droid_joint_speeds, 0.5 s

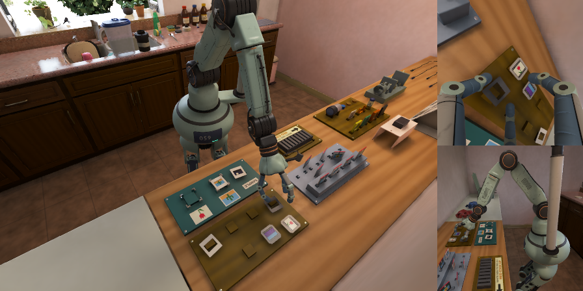R joints -18 28 120 13 -13 47, 532 173 68, 59 17 -79, 62 -72 31, 71, tips 0 -44 147, 38 22 147, -37 22 147. Torso joints 291. Base. Camera 904 -124 694, -72 15 -68, 20 98 1

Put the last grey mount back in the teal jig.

[0.06, 0.16, -0.05, -0.29, -0.10, 0.22, 0.50, 0.000, 0.000, 0.000, 0.000, 0.000, 0.000, 0.000, 0.000, 0.000, 0.000, 0.000, 0.000, 0.000]
